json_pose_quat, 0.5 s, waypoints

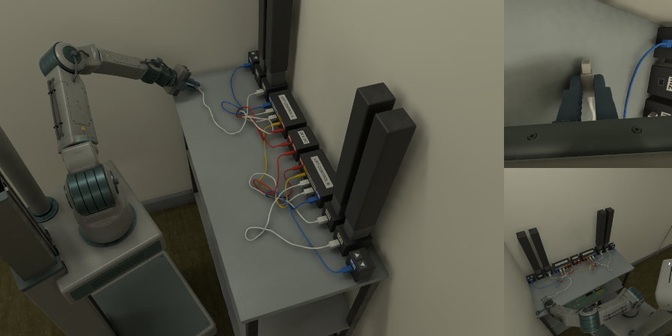R 602 409 21, 74 -3 -67, 66 -8 74, 13. Base. Camera -1 -788 1168, 37 50 -78, 81 -59 0
{"arm": {"position": [0.602, 0.409, 0.021], "rotation": [0.286, 0.675, 0.615, 0.290], "gripper": 0.013}, "base": [0.000, 0.000, 0.000]}

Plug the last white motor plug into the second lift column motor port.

{"arm": {"position": [0.603, 0.408, 0.019], "rotation": [0.287, 0.677, 0.612, 0.289], "gripper": 0.028}}
